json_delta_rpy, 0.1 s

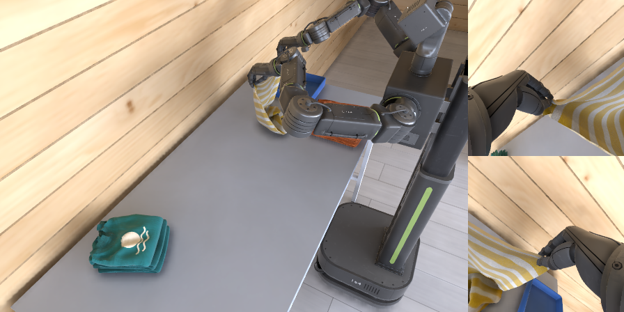R 587 -97 294, 34 0 -94, 94 -1 34, 0, tips 13 31 106, 19 43 106, 3 41 106, -11 38 102, -23 40 92. L 589 127 292, 34 -1 -94, -94 1 -34, 0, tips 11 -39 102, 18 -47 106, 3 -49 106, -11 -39 103, -23 -40 92. Base. Camera 61 1148 981, 39 -62 -68, -87 -50 -5

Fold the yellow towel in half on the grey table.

{"right": {"position": {"x": 0.0, "y": 0.8, "z": 7.3}}, "left": {"position": {"x": 0.1, "y": 0.0, "z": 7.2}}}
